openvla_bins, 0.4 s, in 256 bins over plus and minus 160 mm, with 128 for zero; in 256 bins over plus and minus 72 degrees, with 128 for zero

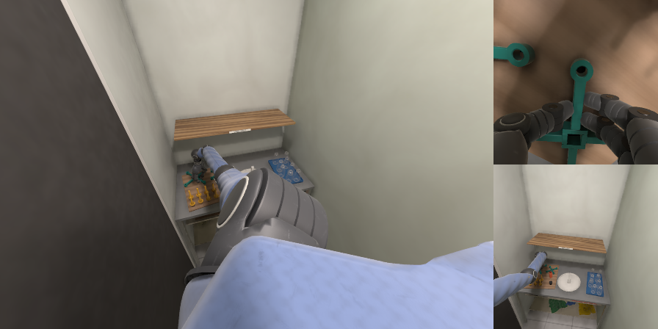R -389 118 1365, -11 73 68, -55 52 -65, 9, tips 0 -14 175, 15 18 177, -15 17 178. Base. Head -77 38. Camera 1759, 0 -78 -62

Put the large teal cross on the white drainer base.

129 116 119 128 128 128 0 128 128 128 128 128 128 128 127 128 128 128 128 128 128
